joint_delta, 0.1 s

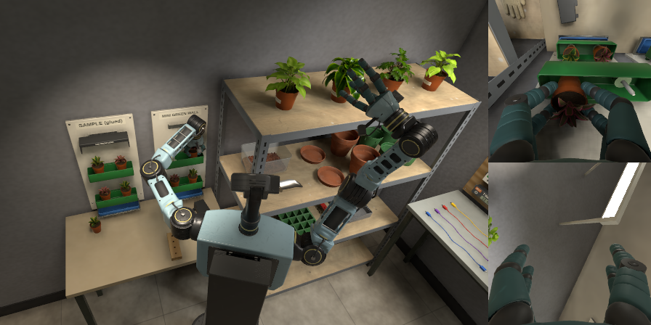R joints 158 19 -8 46 71 -91 -23, 168 -194 1058, 53 78 33, -65 13 75, 112, tips 19 -66 131, 19 66 131, -19 66 131, -19 -66 131. L joints 94 49 -75 75 -106 97 145, 601 349 348, 26 13 -96, -52 85 -2, 32, tips 19 24 131, 19 -24 131, -19 -26 131, -19 25 131. Torso joints 741. Base. Camera -650 2 1421, 75 5 -66, 16 -98 11

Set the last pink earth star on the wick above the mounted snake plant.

R500500500500500500499500i500500500m500500500 L500500500500500500500506t500504500i500496500m500496500r500504500 B500500500
